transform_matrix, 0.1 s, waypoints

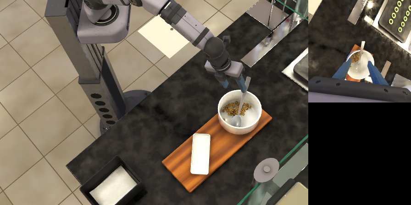R 586 -307 197, 29 0 -96, 86 -42 27, 64. Camera 495 -1056 1548, -14 45 -88, 99 5 -13
matrix: 0.407 0.865 0.294 0.586 0.905 -0.425 -0.003 -0.307 0.122 0.267 -0.956 0.197; gripper: 0.064

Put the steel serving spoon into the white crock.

matrix: 0.422 0.855 0.303 0.513 0.907 -0.394 -0.151 -0.271 -0.010 0.339 -0.941 0.227; gripper: 0.110
